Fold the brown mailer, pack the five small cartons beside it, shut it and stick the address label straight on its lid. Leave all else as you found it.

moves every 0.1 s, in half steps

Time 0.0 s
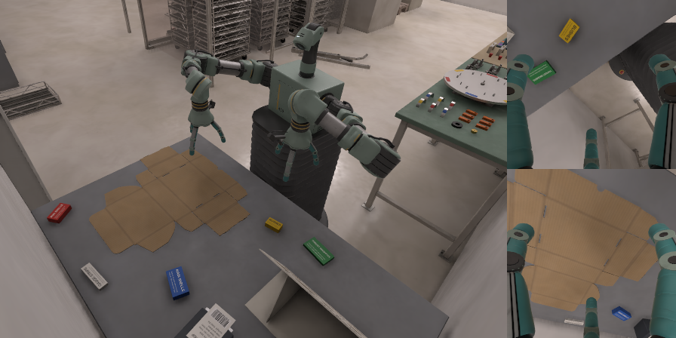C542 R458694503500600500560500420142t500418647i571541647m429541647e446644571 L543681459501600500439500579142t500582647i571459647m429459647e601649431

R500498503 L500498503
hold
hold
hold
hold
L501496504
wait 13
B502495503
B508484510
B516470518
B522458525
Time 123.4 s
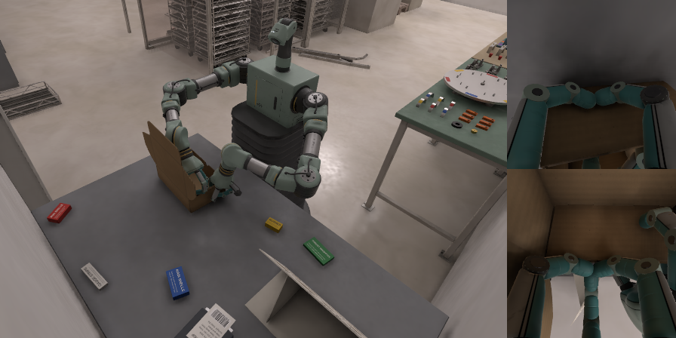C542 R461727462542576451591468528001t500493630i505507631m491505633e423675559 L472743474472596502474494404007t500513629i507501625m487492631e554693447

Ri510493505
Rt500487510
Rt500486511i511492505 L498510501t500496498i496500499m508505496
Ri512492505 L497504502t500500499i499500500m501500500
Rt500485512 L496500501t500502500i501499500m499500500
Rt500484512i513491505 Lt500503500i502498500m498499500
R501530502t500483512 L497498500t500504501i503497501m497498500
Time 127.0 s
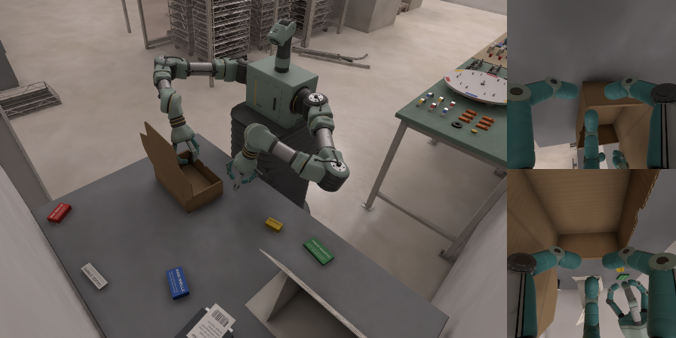C542 R447711494530587461595474516029t500478633i520511633m481511632e411656583 L496717468472596499484495401035t500526632i522487632m478487632e573677443

R457478640528512517500 L621472482499482498500
R457480640528512517500 L615474484500482497500
R459478638528512517500 L584480489500488497500
R459478638528512517500
R456478638528512517500
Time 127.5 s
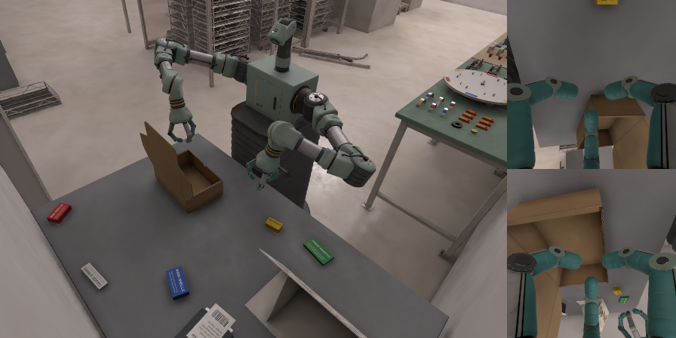C542 R438707522516596476599484504029t500478633i520511633m481511632e409645602 L514713465473596497494495400035t500526632i522487632m478487632e594674445

R456480638529514516500
R456480638529514516500
R459480638528512517500
R459478638528512517500e517468587 L502496503
R461480632526512515500e519472583
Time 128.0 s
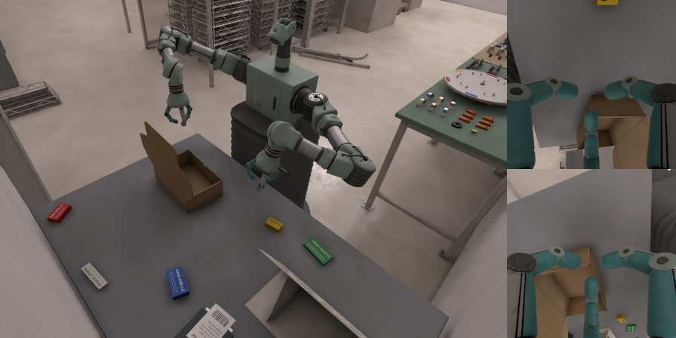C542 R428704550504600493600496492029t500478633i520511633m481511632e411638621 L514713465474596497494495400035t500526632i522487632m478487632e594674445

R472484596
R485490554512504506500
hold
hold
hold
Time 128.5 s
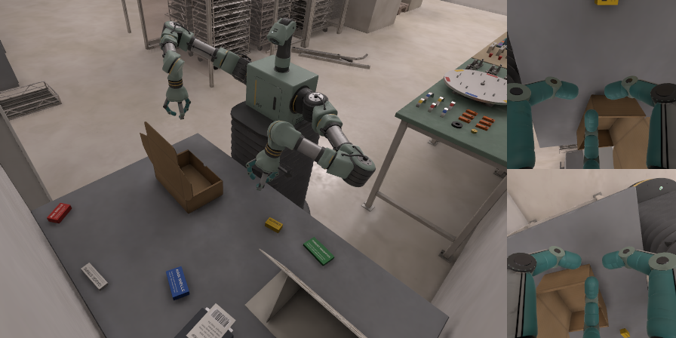C542 R425703559500600500599500490029t500478633i520511633m481511632e413636629 L514713465474596497494495400035t500526632i522487632m478487632e594674445

R501498502 L501498502
Lt500503502i502499502m498499502
Lt500514510i512493510m488493510
Lt500529515i530483516m470483516
Lt500541512i540477512m461477512
Lt500538505i535480504m465480504
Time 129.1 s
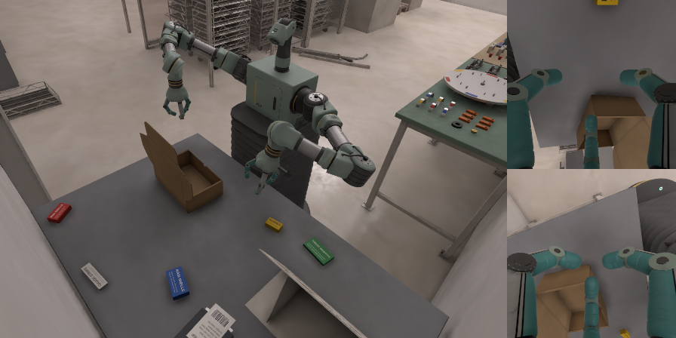C542 R425703559500600500599500490029t500478633i520511633m481511632e413636629 L514713465474596497494495400080t500547646i542476647m458476647e594674445

Lt500526499i522488498m478487498
Lt500514498
hold
hold
hold
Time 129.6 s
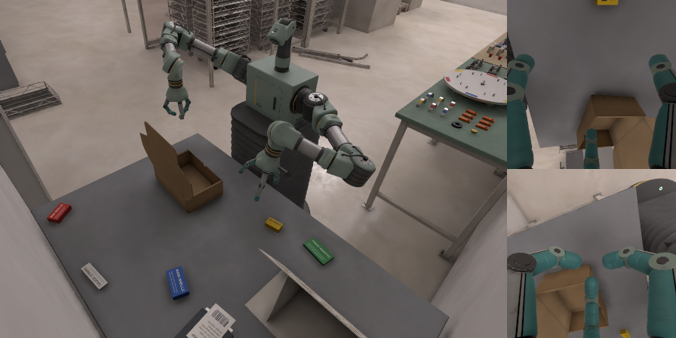C542 R425703559500600500599500490029t500478633i520511633m481511632e413636629 L514713465474596497494495400142t500582647i571460647m429459647e594674445

Rt500497502i502501502m497501503
Rt500483511i514508511m485508512
Rt500464515i533519516m467519516
Rt500454511i541523511m460523511
Rt500459503i534520503m466520503
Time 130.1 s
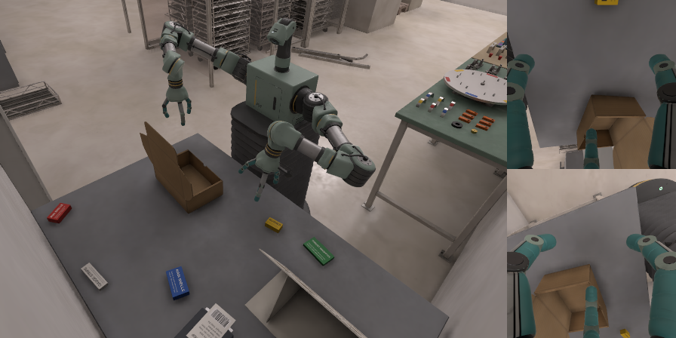C542 R425703559500600500599500490112t500436649i555532649m445531649e413636629 L514713465474596497494495400142t500582647i571459647m429459647e594674445

Rt500475498i522513498m478513498
hold
hold
L506498498t500499500i499500500m501501500
L531504472500496497500t500491500i492504500m508505500
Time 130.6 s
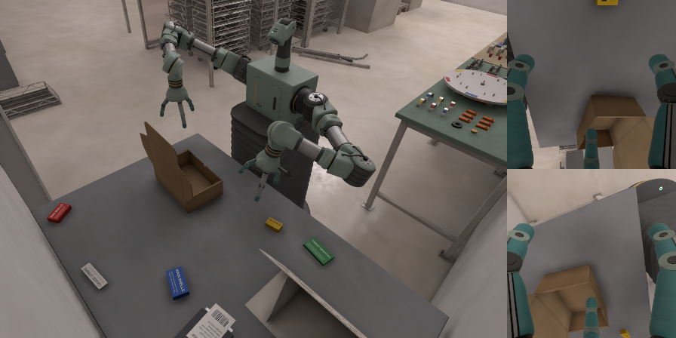C542 R425703559500600500599500490142t500418647i571541647m430541647e413636629 L514713465474596497494495400142t500582647i571460647m429459647e594674445

L561510442501494492500t500488500i490505500m510506500
L587516415503492488500t500490499i491505499m510505499
L598518407502492486500t500492499i491505499m509505499
L600520403502490486500t500494500i491506500m510506500
L599518406502490486500t500495500i496503500m505503500
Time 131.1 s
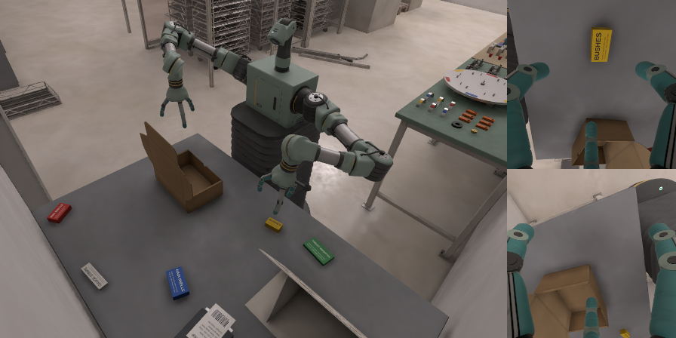C542 R425703559500600500599500490142t500418646i571541647m430541647e413636629 L531717448482598498499497400111t500566647i554469647m446469646e610672451

L598518404502490486500t500494500i495503500m505503500
L599518406501490484500t500497500i499500500m501501500
L598520404501492484500t500500501i493504500m507504500
L598518407501492484500t500501500i498501500m501501500
L598518407502492486500t500499500m502501500
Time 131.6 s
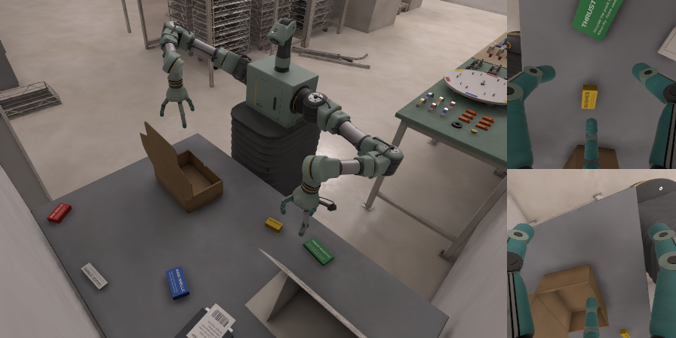C542 R425703559500600500599500490142t500418646i571541647m430541647e413636629 L550721430491600499505499400101t500563647i549472647m451472646e620671457

L596522408502490486500t500493499i494504500m506503500
L588536417502490486500t500496500i501499500m498499500
L573548431500492487500t500498500i502499500
L546542455
Lm498499500
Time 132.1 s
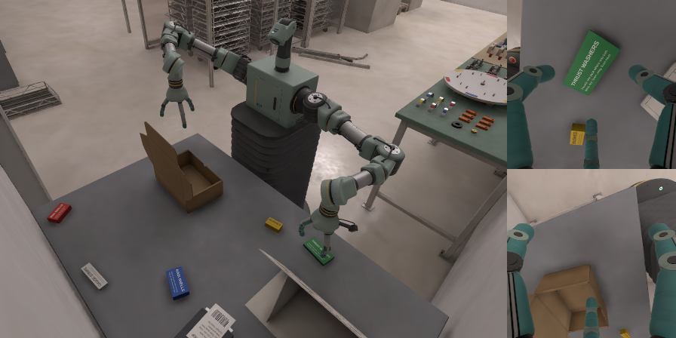C542 R425703559500600500599500490142t500418646i571541647m430541647e413636629 L567729414499600501510501401100t500558647i550471647m450471647e622671458

hold
hold
hold
hold
L496520498
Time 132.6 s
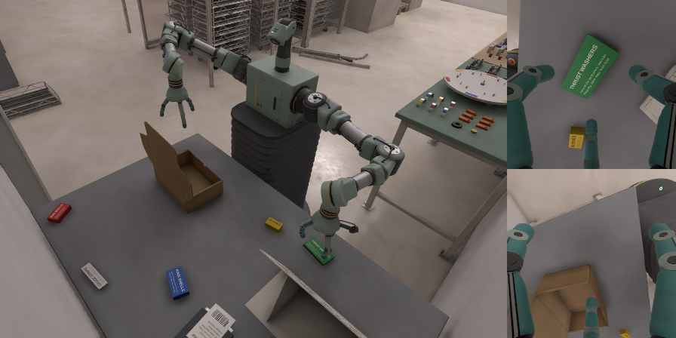C542 R425703559500600500599500490142t500418646i571541647m430541647e413636629 L567730413500600500510500401101t500558647i550471647m449471647e622671458

L491542492
L491564492
L492568493
L497560500
L498544501
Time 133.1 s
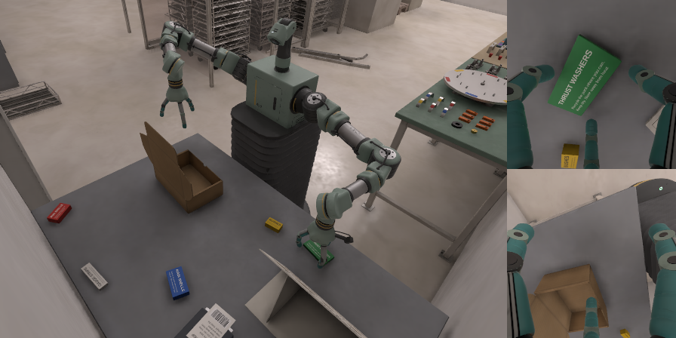C542 R425703559500600500599500490142t500418646i571541647m430541647e413636629 L566742411500600500510500401101t500558647i550471647m449471647e620674456

L500526503
hold
Lt500495500i496502500m504502500
Lt500487500i489506500m511506500
L501504502m511506500
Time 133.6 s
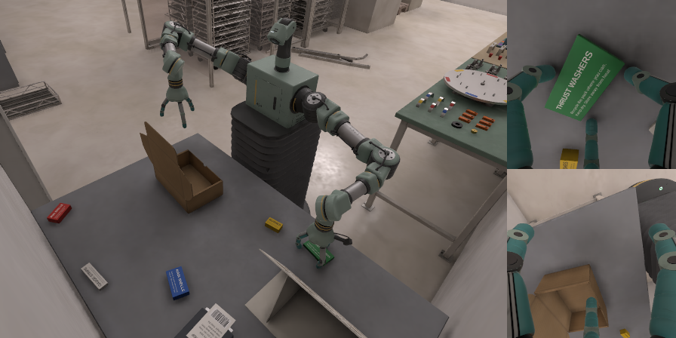C542 R425703560500600500599500490142t500418646i571541647m430541647e413636629 L566744411500600500510500401095t500553647i550472646m451472646e619675456

Li488506501m511506501
Lt500494500i489506501m511506501
Lt500489500i489506501m510506501
Lt500489500i489506500m510506500
Lt500499499i496502499m502501499
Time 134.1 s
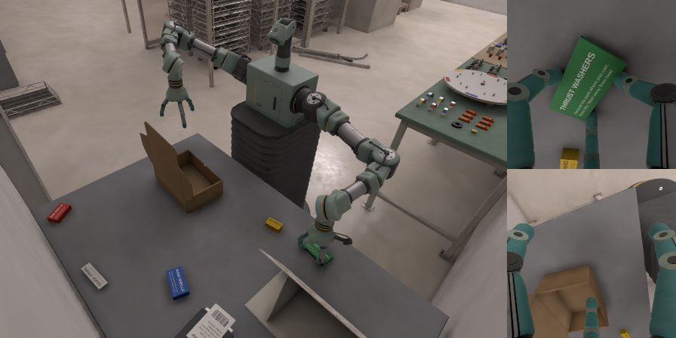C542 R425703560500600500599500490142t500418646i571541647m430541647e413636629 L566743411500600500510500401071t500539647i541476647m462479647e619675456

Lt500498498i491505498m508503498
Lt500494498i484509497m513506497
Lt500492498i482510497m514506497
Lt500490498m514505497
Li482511497m511501498
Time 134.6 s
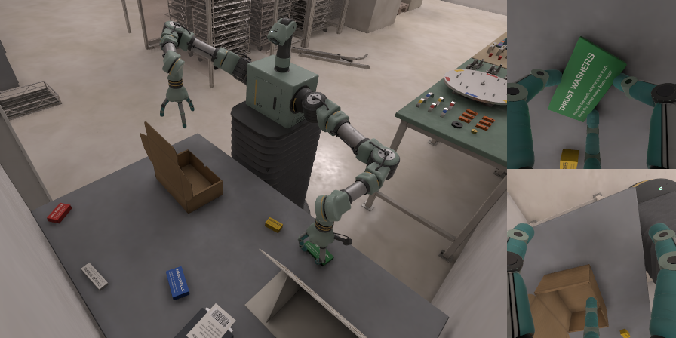C542 R425703559500600500599500490142t500418646i571541647m430541647e413636628 L566744411501600500511500401065t500537646i541476646m468484645e619675456

Lm510499498
Li482512497
Lm511498498
hold
L501494502i483513497m511497498
L501480502
L494454505498498501500
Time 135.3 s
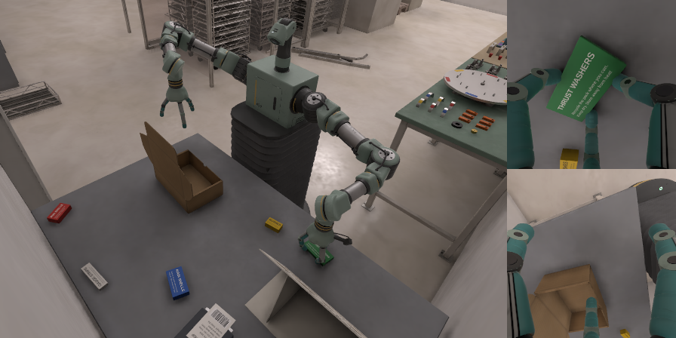C542 R425703559500600500599500490142t500418646i571541647m430541647e413636629 L566743411501600500511500401065t500537646i543476646m469482645e619675456

L482424513498494501500t500492498i480511497m510505498
L456418528498484501500
L428432544500470500500e467492480
L403456557500460500500
L391470564500454500500i481511496m510499498
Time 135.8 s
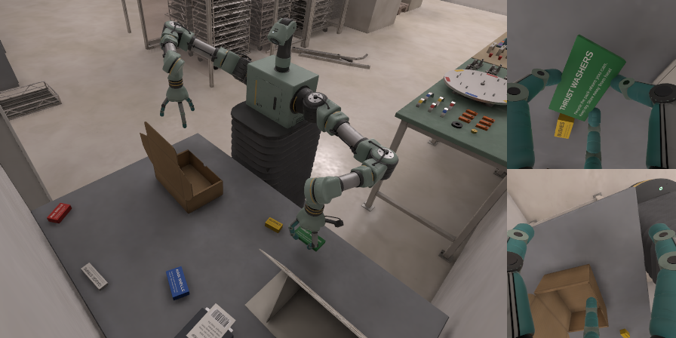C542 R425702559500600500599500490142t500418646i571541647m430541647e413636629 L556731416500600500524500403061t500534645i542476647m470488645e616673454

L386478568501454502500
L383478567501452502500m510497498
L384478569501452502500
L384478569500452500500i482512496m510496498
L384480569500452500500
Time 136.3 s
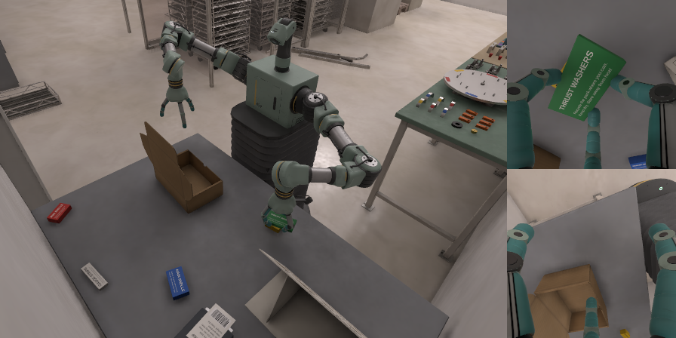C542 R425703559500600500599500490142t500418646i571541647m430541647e413636629 L530727431500600499557499418061t500534645i542476647m470487645e601676447

L383480567500452500500
L383480567501452502500
L383480567501454502500t500495499i481512496m510496498
L386480568501454502500
L386480568501454502500
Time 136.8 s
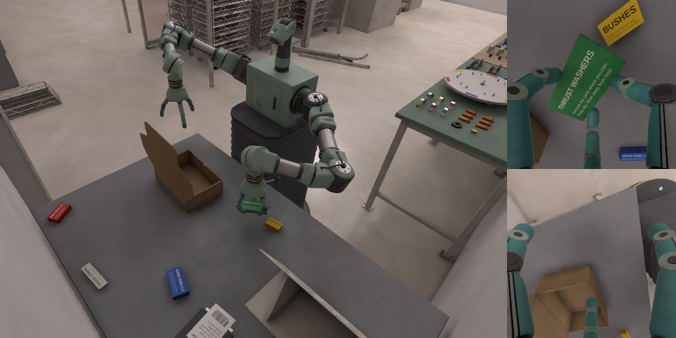C542 R425703559500600500599500490142t500418646i571541647m430541647e413636629 L506723444500600500581500441061t500534645i543477647m471486645e578679443

L386480568501452502500e374496502
L384480569501452502500e372490509
L384480569500452500500m510495498e374482515
L384478569500452500500e374478522
L386480568500452500500e373484530
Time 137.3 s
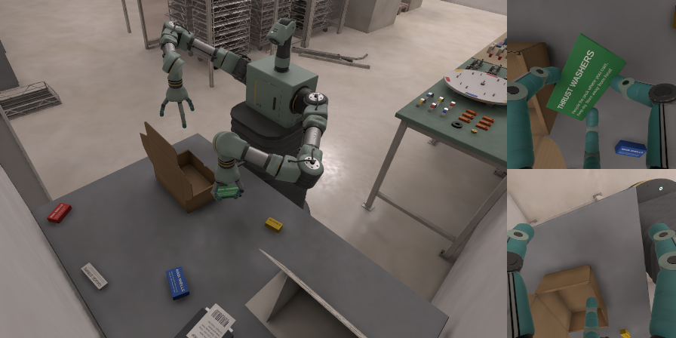C542 R425703559500600500599500490142t500418646i571541647m430541647e413636629 L482720458500600500596500472061t500534645i544477646m472485645e552677445

L386480568501452502500
L387480567501452502500i479510496m507503498
L387480567501452502500
L392488563500454500500
L402500559500454500500t500495499m509499498
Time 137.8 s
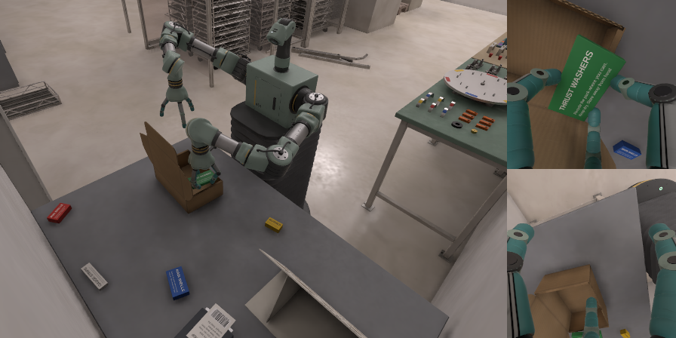C542 R425703560500600500599500490142t500418646i571541647m430541647e413636629 L459717471500600500600500505061t500534645i542476646m470487645e528675454

L419528548500462500500i482512497
L442568536500474503500
L466604521
L484626509t500494498i482512497m510497498
L497618502
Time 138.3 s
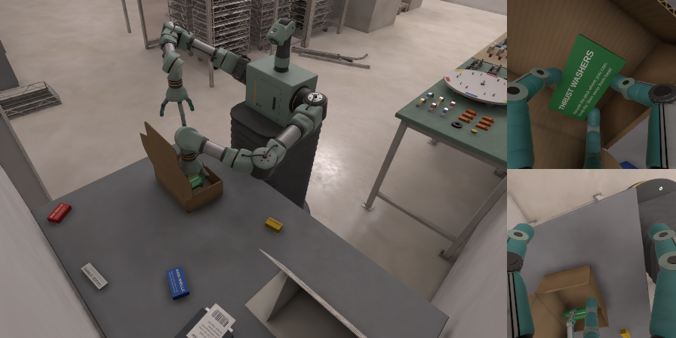C542 R425703560500600500599500490142t500418646i571541647m430541647e413636629 L448733477500600500598500520061t500534645i543477647m471486645e517685462

L503592500
L504558502500500500500t500497499i490506499m504499499
L504528502t500501500i499500500m500501500
Lt500502500i501499500m498500500
Lt500503500i502498500m498498500
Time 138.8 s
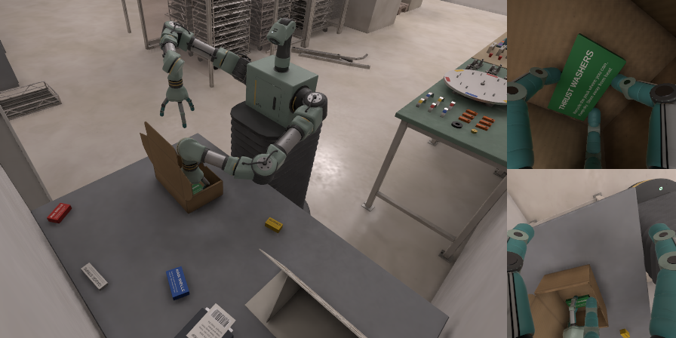C542 R425703560500600500599500490142t500418646i571541647m430541647e413636629 L449743477499600500598501520063t500535645i544476646m469487645e518693464

Lt500504500i503498500m497497500
Lt500512501i507495501m489492501
Lt500520501i514491500m482486501
Lt500522501i515489500m480484501
Lt500517500i514490499m483485500
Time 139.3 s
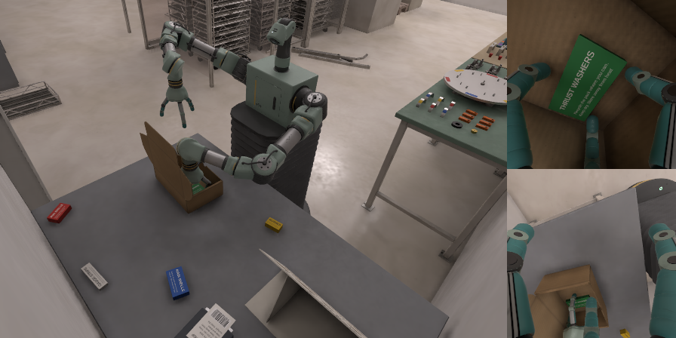C542 R425703560500600500599500490142t500418646i571541647m430541647e413636629 L448743477499600500598501520100t500557646i557467646m455476646e518693464

Lt500511500i505497500m486488500
Lt500498500i492505500m496496501
Lt500493500i489507500m502501501
Lt500492500i489507500
Li498501501m505504501
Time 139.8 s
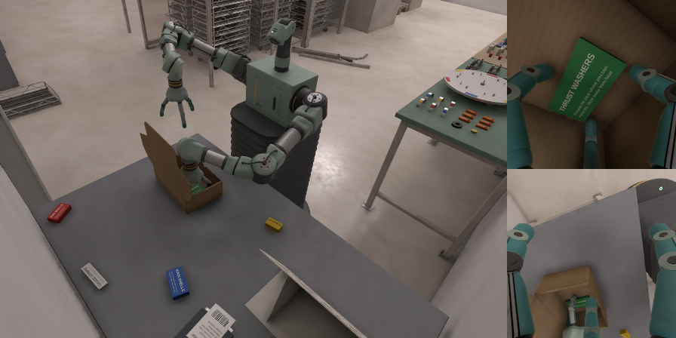C542 R425703560500600500599500490142t500418646i571541647m430541647e413636629 L448743477500600499598501520100t500558646i551471646m450470646e517693464

Lt500491501i495503502m511507501
Lt500488500i489506501m516510499
L504502502t500489500i487506501m517510499
L504490502t500490499i487507500m513508499
L504470499t500496500i486508499m503502500
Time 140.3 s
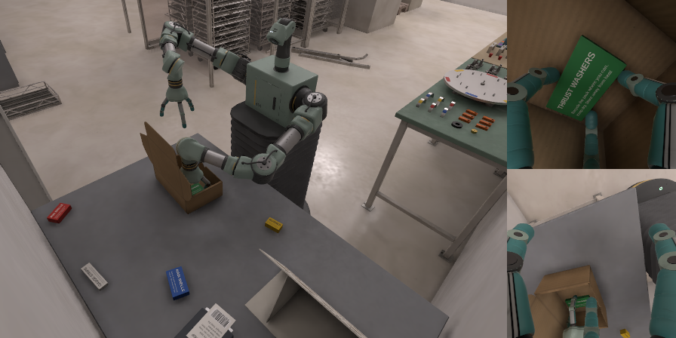C542 R425703560500600500599500490142t500418646i571541647m430541647e413636629 L448742477500600500598500520071t500544646i543475647m467481646e517693464

L506432498t500506500i499501499m490494501
L504394499t500506500i500500499
L507370500t500513500i508495499m484489500
L514364499t500508500i507496500m491494500
L530366497500496500500m495497500
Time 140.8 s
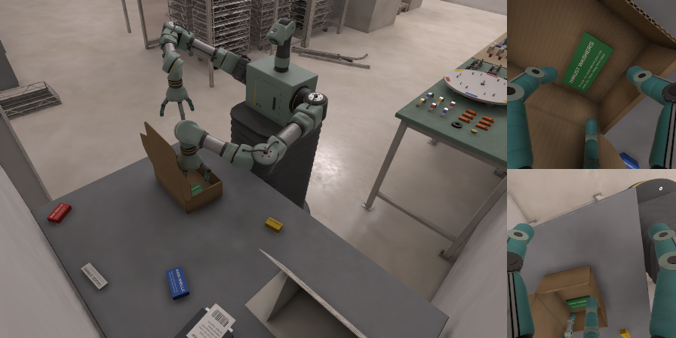C542 R425703560500600500599500490142t500418646i571541647m430541647e413636629 L449724477500600500598500520094t500556646i547473646m451472647e517680461

L547372492500492500500i502499500m500501500
L567382490500486500500m501501500
L582390486500484500500e552438466
L589396486500482500500e559442466
L594398485502484499500e562440469
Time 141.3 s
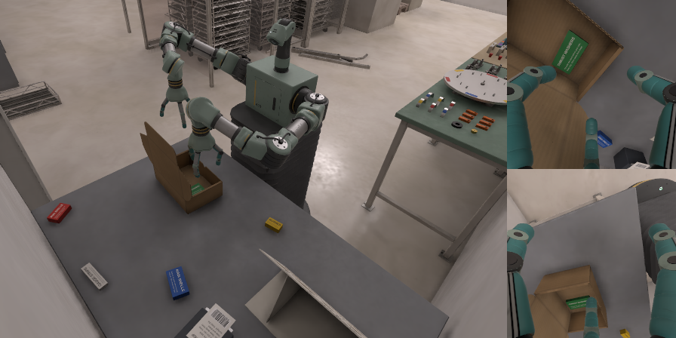C542 R425703560500600500599500490142t500418646i571541647m430541647e413636629 L461700475499600499596501528096t500556646i549472646m451472647e525665455

L594398485502482499500t500499500
L594398485502482499500
L594398485500482500500e577422480
L594398485500484500500
L595398487499484498500
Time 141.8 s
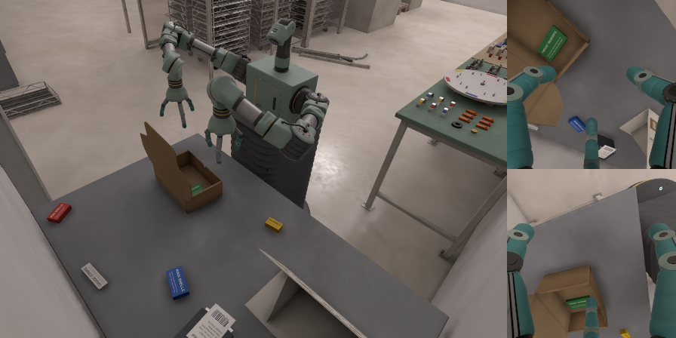C542 R425703560500600500599500490142t500418646i571541647m430541647e413636629 L482678471499600500591501541096t500556646i549472646m451472647e541651450

L595400487500482497500
L592400486502482499500
L592400486502482499500
L592398486500482500500
L593398488499482498500
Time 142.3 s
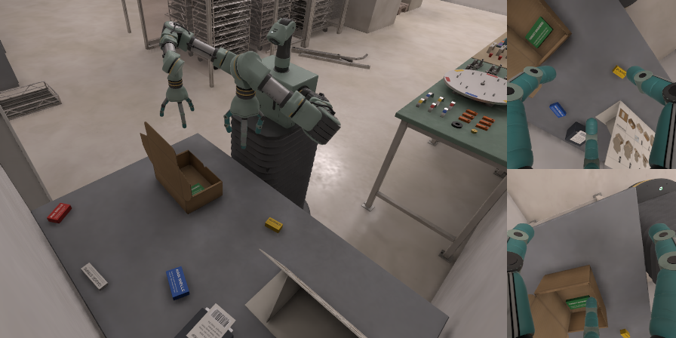C542 R425703560500600500599500490142t500418646i571541647m430541647e413636629 L500658468500600500585500552096t500556646i549472646m451472647e558635450

L592398486500482500500e596408535
L588404487500484500500
L566430491500488500500
hold
L513486500
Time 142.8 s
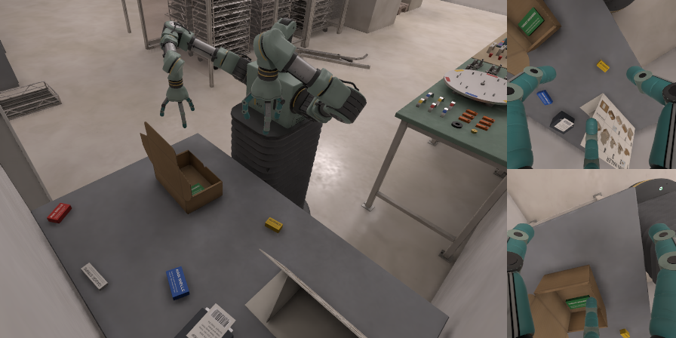C542 R425703560500600500599500490142t500418646i571541647m430541647e413636629 L514643466499600500580501559096t500556646i549472646m451472647e574620457

hold
hold
hold
B499501498
B497503493
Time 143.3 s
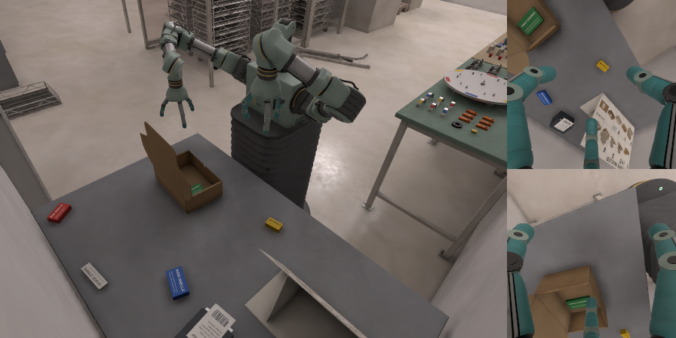C542 R425703560500600500599500490142t500418646i571541647m430541647e413636629 L514643466500600500580500559096t500556646i549472646m451472647e574620457

B494506485
B491509476
B488513467
B486516459
B483520452
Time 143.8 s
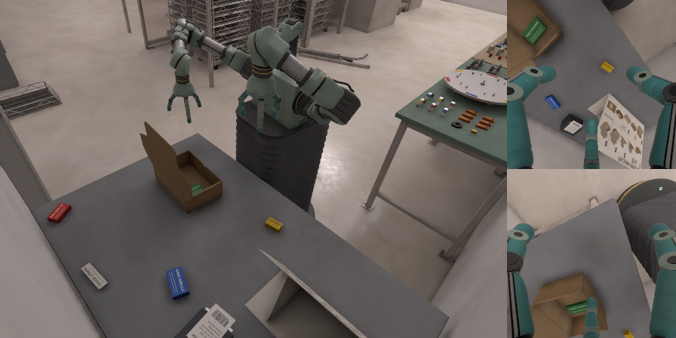C542 R431703570500600500598500480142t500418646i571541647m430541647e426636640 L510643469500600500586500552096t500556646i549472646m451472647e570620454

B480523445
B478525439
B476527432
B474530427
B472533422
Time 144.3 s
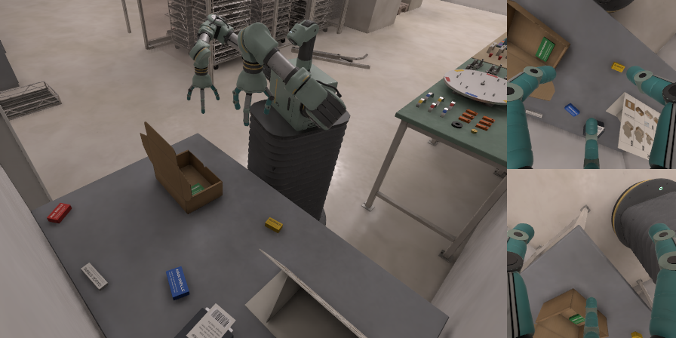C542 R451703595500600500590500457142t500418646i571541647m430541647e459636662 L503643477500600500596500529096t500556646i549472646m451472647e558620448

B472534419
B471535415
B470536413
B469537412
B469537411
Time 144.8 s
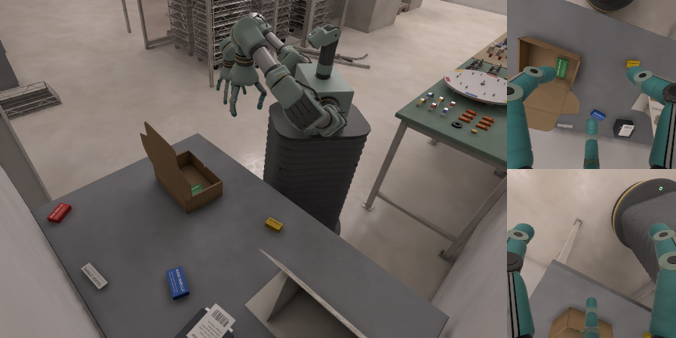C542 R479703615500600500575500434142t500418646i571541647m430541647e509636678 L497643487500600500600500502096t500556646i549472646m451472647e541620445

B469537411
B470537412
B471536415
B471535417
B472533421
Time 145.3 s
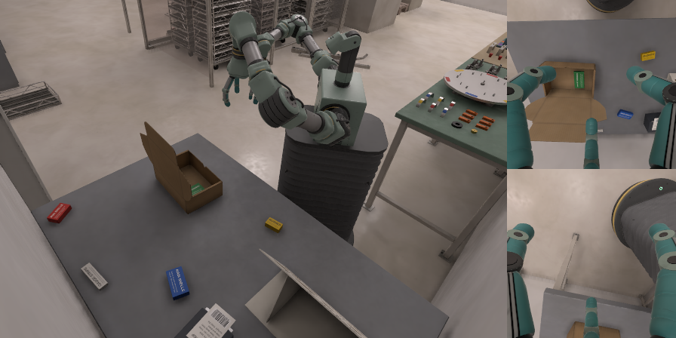C542 R519703628500600500549500413142t500418646i571541647m430541647e564636678 L494643501500600500595500469096t500556646i549472646m451472647e523620447

B474531425
B476529430
B477526436
B479523443
B482521450
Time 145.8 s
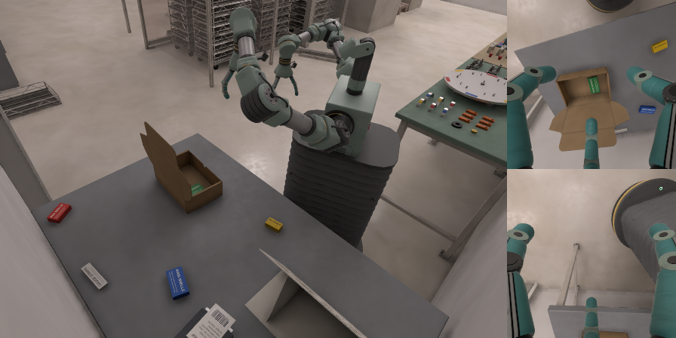C542 R549703629500600500528500404142t500418646i571541647m430541647e605636667 L495643511500600500585500448096t500556646i549472646m451472647e510620452

B485518456
B487514464
B490511473
B493508481
B496504489
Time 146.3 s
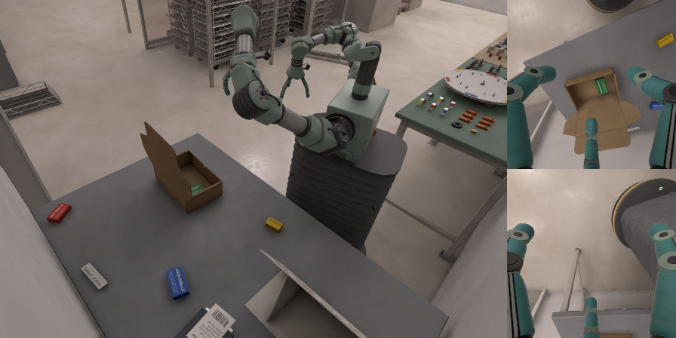C542 R562703627500600500517500402142t500418646i571541647m430541647e624636658 L496643515500600500579500439096t500556646i549472646m451472647e504620456

hold
hold
hold
hold
hold
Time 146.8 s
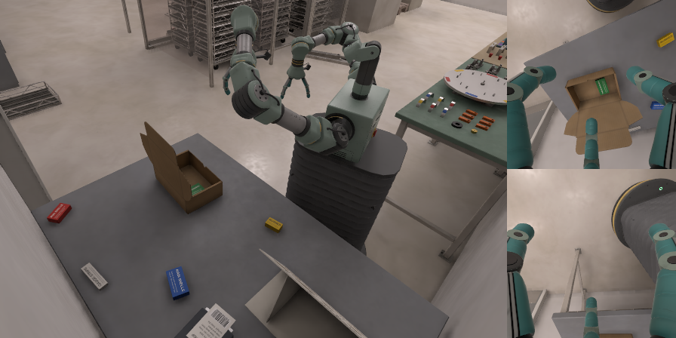C542 R562703627500600500517500402142t500418646i571541647m430541647e625636657 L496643516500600500579500439096t500556646i549472646m451472647e504620456

L495530465
L486562435499500503500
L478592408
L473598397497500503500
L473600397497498503500
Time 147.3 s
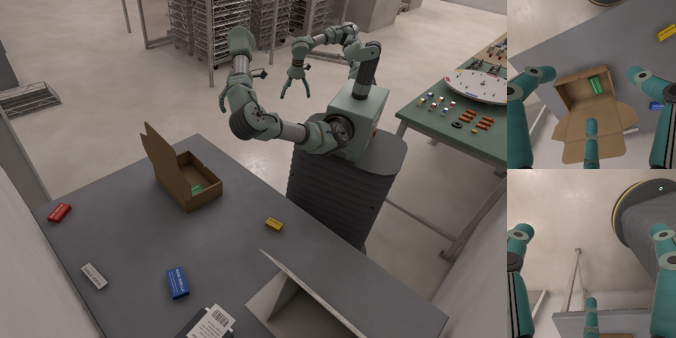C542 R562703627500600500517500402142t500418646i571541647m430541647e625636657 L493657502498600499579501439096t500556646i549472646m451472647e503630444

L476598398497498503500
L479598399497500503500
L480598398497500503500
L482598396497500503500
L487596394497498503500
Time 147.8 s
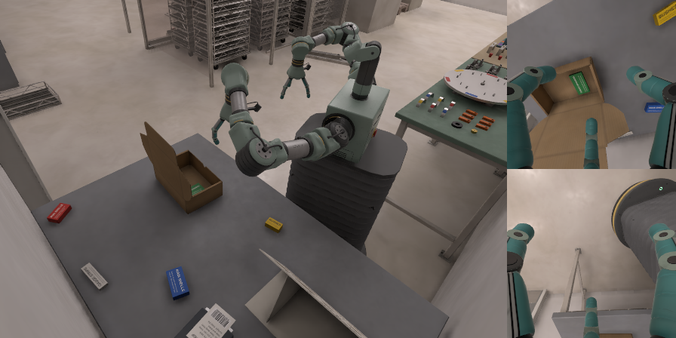C542 R562703627500600500517500402142t500418646i571541647m430541647e625636657 L488678481496600497579502439096t500556646i549472646m451472647e508647424

L497594390495498504500
L507590388
L513586388495500504500
L519584386497500503500
L520584385497500503500
